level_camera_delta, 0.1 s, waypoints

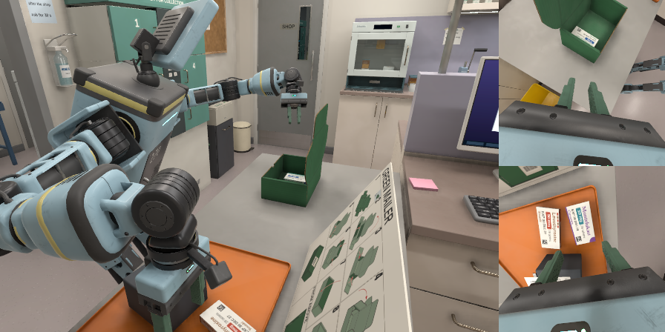R -107 400 332, 0 100 0, -40 0 -91, 73. L 191 325 1239, -3 77 -63, -100 1 6, 26. Base. Camera 506, 0 40 92, 100 1 0

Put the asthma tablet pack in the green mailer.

R501567494499499499500 L500500500500499500500 B500500500
